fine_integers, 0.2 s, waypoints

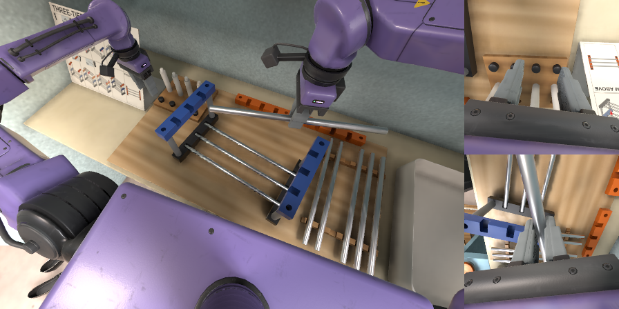R 397 -28 297, -1 2 -100, 98 20 -1, 15. L 461 459 173, 0 0 -100, 23 97 0, 49. Base. Head 20 64. Camera 108 22 634, 41 15 -90, 34 -94 0
39746,-2759,29738,-19717,-24189,-111,1500,46106,45878,17348,-3652,-31194,-28,4871,0,0,0,3486,11148

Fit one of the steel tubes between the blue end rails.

40858,2965,28738,-22096,-21949,-372,8,46141,45836,17356,-3747,-31147,-15,4871,12,-1,-3,3486,11148
